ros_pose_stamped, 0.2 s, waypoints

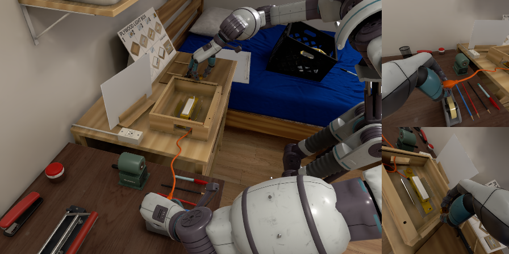R 629 -12 136, 9 -15 -98, 85 53 0, 17, tips 22 40 153, 34 78 155, 8 76 154. L 543 663 93, 7 -53 -84, -100 -4 -6, 10, tips 22 -35 153, 24 -75 155, 9 -56 78. Base. Camera 379 1039 764, 20 -72 -66, -95 -30 4
right_pose: {position: {x: 0.6292, y: -0.0125, z: 0.1360}, orientation: {x: 0.485, y: 0.870, z: -0.042, w: 0.078}}
right_gripper: {position: 0.0168}
right_thumb: {thumb_x: 0.0217, thumb_y: 0.0399, thumb_z: 0.1527}
right_index: {index_x: 0.0344, index_y: 0.0784, index_z: 0.1546}
right_middle: {middle_x: 0.0085, middle_y: 0.0759, middle_z: 0.1541}
left_pose: {position: {x: 0.5429, y: 0.6632, z: 0.0926}, orientation: {x: 0.686, y: -0.672, z: 0.220, w: 0.171}}
left_gripper: {position: 0.0099}
left_thumb: {thumb_x: 0.0220, thumb_y: -0.0352, thumb_z: 0.1529}
left_index: {index_x: 0.0244, index_y: -0.0754, index_z: 0.1551}
left_middle: {middle_x: 0.0088, middle_y: -0.0557, middle_z: 0.0782}
base: {forward: 0.0000, left: 0.0000, turn_left: 0.000}

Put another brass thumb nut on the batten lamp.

right_pose: {position: {x: 0.6435, y: 0.0221, z: 0.1260}, orientation: {x: 0.454, y: 0.886, z: -0.039, w: 0.079}}
right_gripper: {position: 0.0019}
right_thumb: {thumb_x: 0.0227, thumb_y: 0.0539, thumb_z: 0.1487}
right_index: {index_x: 0.0323, index_y: 0.0704, index_z: 0.1526}
right_middle: {middle_x: 0.0084, middle_y: 0.0699, middle_z: 0.1521}
left_pose: {position: {x: 0.5424, y: 0.6634, z: 0.0926}, orientation: {x: 0.685, y: -0.672, z: 0.220, w: 0.172}}
left_gripper: {position: 0.0000}
left_thumb: {thumb_x: 0.0248, thumb_y: -0.0582, thumb_z: 0.1459}
left_index: {index_x: 0.0277, index_y: -0.0530, index_z: 0.1471}
left_middle: {middle_x: 0.0088, middle_y: -0.0552, middle_z: 0.0788}
base: {forward: -0.0001, left: -0.0001, turn_left: 0.000}
